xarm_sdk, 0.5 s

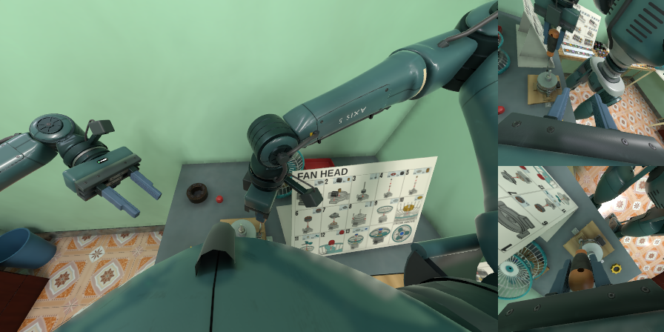R 290 -73 1007, -1 -1 -100, -85 52 1, 33. L 308 175 1072, -55 -69 -48, -83 50 24, 42. Base. Head -8 48. Camera 107 -11 1372, 66 -9 -74, -14 -99 0
right.set_servo_cartesian([289.6, -73.0, 1006.9, 179.6, -0.8, -121.7])
right.set_gripper_position(254)
left.set_servo_cartesian([308.2, 174.7, 1072.1, 152.9, -57.7, -97.5])
left.set_gripper_position(326)
base.move(0.0, 0.0, 0.0)
head.move(-8.1, 47.9)

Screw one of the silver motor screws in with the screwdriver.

right.set_servo_cartesian([291.4, -72.4, 1006.6, 180.0, -0.8, -53.8])
right.set_gripper_position(3)
left.set_servo_cartesian([308.2, 174.8, 1072.3, 152.9, -57.7, -97.5])
base.move(-0.1, 0.1, 0.0)
